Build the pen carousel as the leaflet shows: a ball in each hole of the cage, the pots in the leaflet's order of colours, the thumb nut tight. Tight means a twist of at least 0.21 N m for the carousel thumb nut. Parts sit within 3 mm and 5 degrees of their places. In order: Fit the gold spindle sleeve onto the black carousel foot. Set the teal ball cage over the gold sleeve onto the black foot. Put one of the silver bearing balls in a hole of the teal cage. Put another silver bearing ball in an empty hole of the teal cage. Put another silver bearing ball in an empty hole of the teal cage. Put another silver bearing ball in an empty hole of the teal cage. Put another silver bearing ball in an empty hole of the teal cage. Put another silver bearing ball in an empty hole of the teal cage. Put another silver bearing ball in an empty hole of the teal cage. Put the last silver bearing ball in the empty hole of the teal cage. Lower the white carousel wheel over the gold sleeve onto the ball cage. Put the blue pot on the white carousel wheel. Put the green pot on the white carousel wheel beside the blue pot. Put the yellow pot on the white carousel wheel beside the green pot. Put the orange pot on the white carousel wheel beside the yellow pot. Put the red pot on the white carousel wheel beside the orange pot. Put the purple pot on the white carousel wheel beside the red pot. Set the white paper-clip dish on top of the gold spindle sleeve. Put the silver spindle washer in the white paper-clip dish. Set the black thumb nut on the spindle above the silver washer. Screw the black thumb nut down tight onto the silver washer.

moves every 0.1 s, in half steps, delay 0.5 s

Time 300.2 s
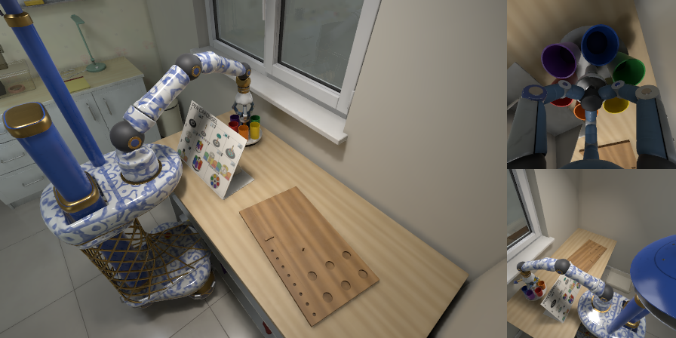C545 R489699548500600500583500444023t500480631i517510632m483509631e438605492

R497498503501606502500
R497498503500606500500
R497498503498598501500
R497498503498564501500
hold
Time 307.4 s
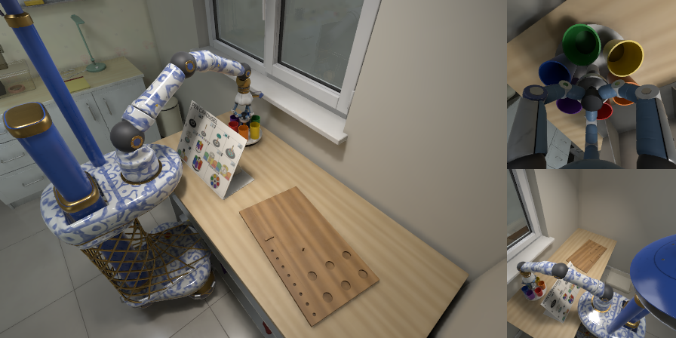C545 R489699548500600501453501412023t500481631i518509632m483510632e432606497

Rt500502499i495498498m505497498
R495500504500496500500t500499500i500500501m500500501
R497500503500486500500t500499500i501500500m499501500
R496502502500468500500t500498499i500501499m498501499
R498502501500434500500t500498500i500501499m498501499
R498502501500404500500t500497500i502501499m497502500
R500500500500392500500i502499499
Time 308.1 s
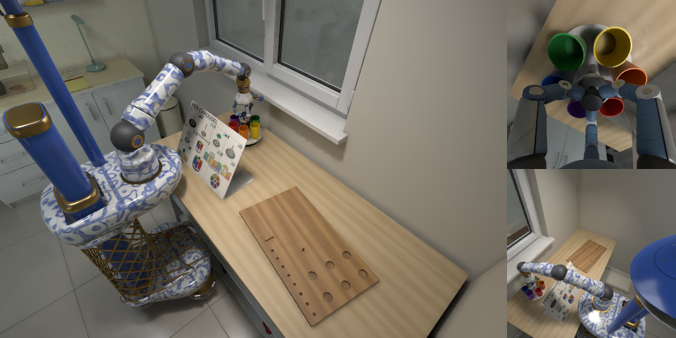C545 R489699548500600500437501423024t500480632i519509633m483510633e431606498

R500500500499388498500m498501500
R502500499499388498500
R502500499500386500500t500499500
R502498499500390500500t500499501i500501501m499500500
R499498498500390500500
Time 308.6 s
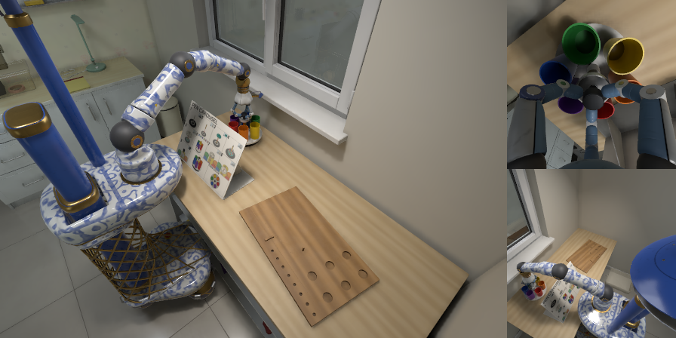C545 R488699549500600501486501401031t500477631i522513633m480512632e434606496

R499498498500388500500t500499501
R502500499500388500500
R502500499499386498500
R500500500500388500500
R499500498500390500500e522504480
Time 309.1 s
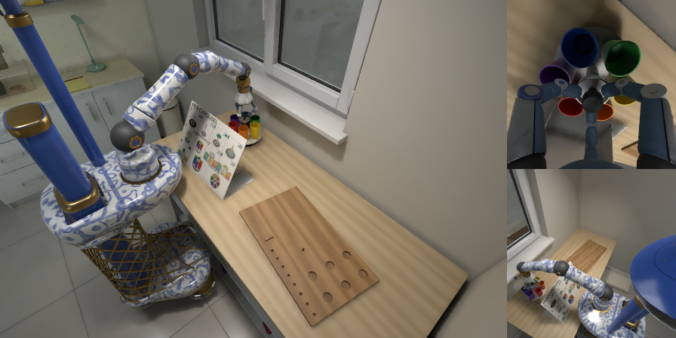C545 R489699549500600500578500437034t500475632i522512632m478512632e438605492

R501500497500390500500
R500500500500390500500
R500498500500388500500
R500498500499390498500
R500500500499388498500
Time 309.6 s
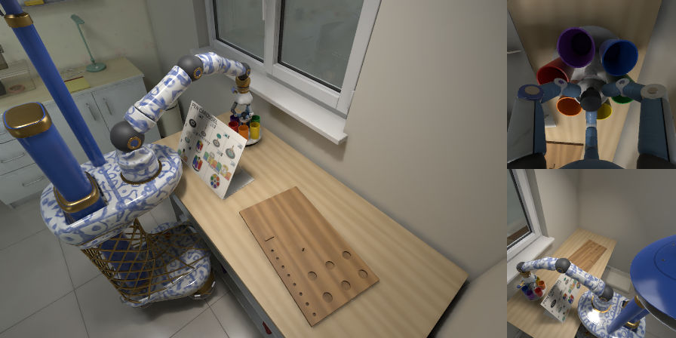C545 R489699549500600500594500535035t500475633i522512633m478512632e443606488

R500500500500388500500
R502500499500388500500
R501500497500388500500
R500500500499388498500e518514486
R500500500499388498500
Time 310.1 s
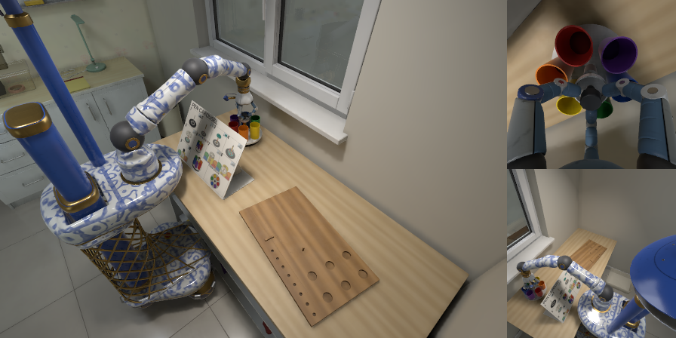C545 R488699548501600500519500598035t500475633i522512633m478512632e447608484

R500500500499390498500t500503500i497499500m502499500
R500498500500390500500t500505500i495498500m504498500
R500498500500396500500m504498500
R501500497499434498500t500504500i495497500m504498500
R502500499499482498500t500498500i500499499m504498500
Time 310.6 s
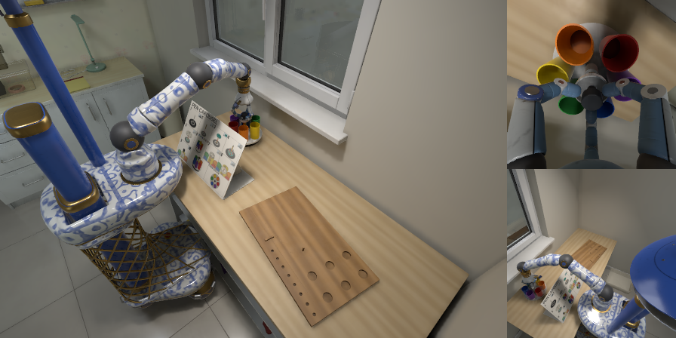C545 R488699549500600501425500566035t500475633i522512633m478512632e451611480

R500500500500540500500t500500499i496497497m504498498
R500500500501584502500t500506495i490493492m510494493
R500500500501604502500t500511493i483490488m515491488
R500500500500610500500t500512493i482490487m516490487e490492508
R500498500500610500500t500510494i482491488m516490489
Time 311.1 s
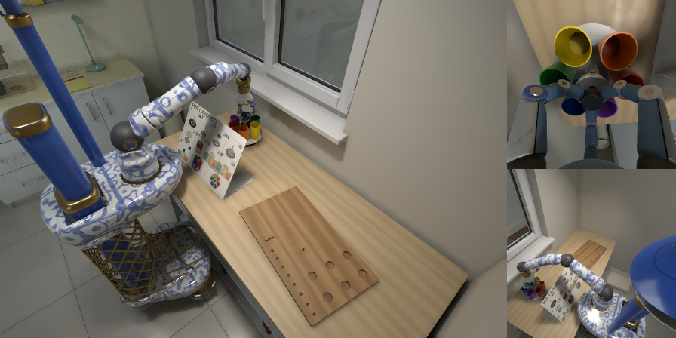C545 R488699548500600501400500493026t500480633i518512634m481511633e453612478

R500496500500608500500i482492488
R501496502501608502500
R501498502501608502500
R501498502500608500500
R500498500500608500500
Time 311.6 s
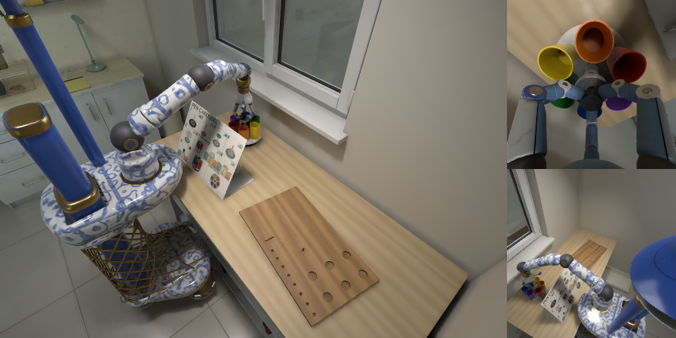C545 R488700548500600500425500567023t500480631i518509632m483510631e451610481

R498498501502606499500
R498498501502608499500
R499496503501608502500
R499498503501608502500
R499498503500608500500
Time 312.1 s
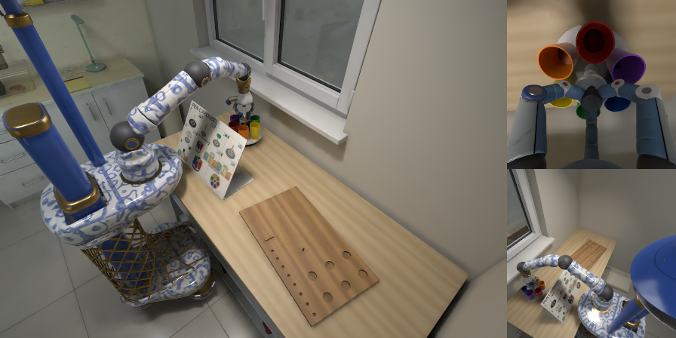C545 R489700548500600500515500599023t500480631i518508632m484509631e447608484

R498498501500608500500
R499498503501608502500
R499498503501610502500
R497498503500606500500e489498509
R497498503500608500500
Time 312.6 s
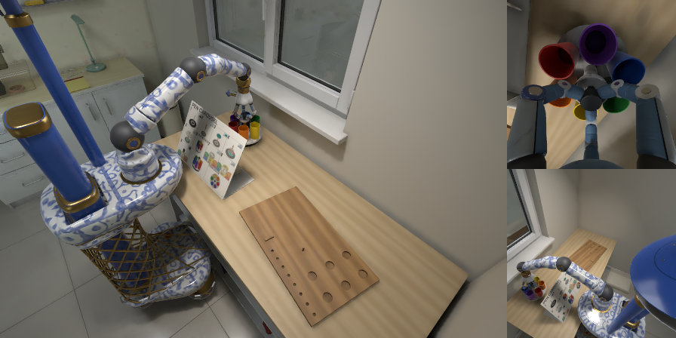C545 R489700548500600500591500541023t500480631i517508632m483509632e442606488

R497498503500608500500
R497498503500608500500
R497498503500606500500
R497498503500600500500
R497498503500564500500
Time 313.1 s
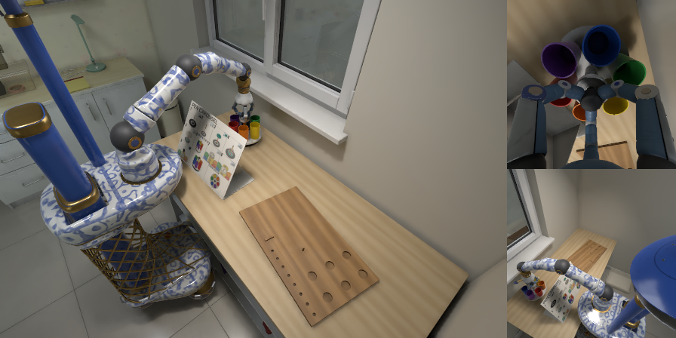C545 R489700548500600500584500446023t500480631i517509632m483510632e438606492

R497498503500524500500
hold
hold
R497498503500536500500
R497498503500572500500i482493487m516491488
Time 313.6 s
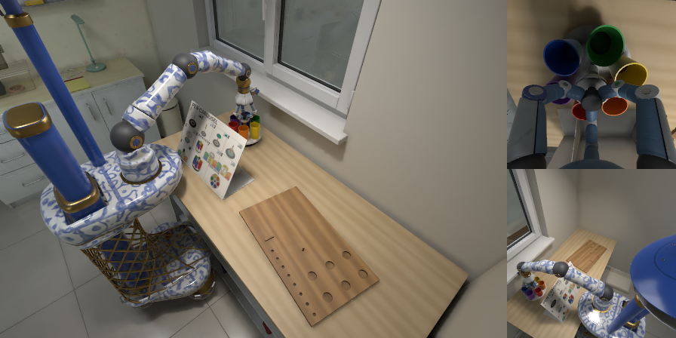C545 R489700548500600500506500400023t500481631i517509632m483510632e434606495

R497498503500588500500
R497498503500584500500
R497498503500554500500
R497498503500522500500
hold
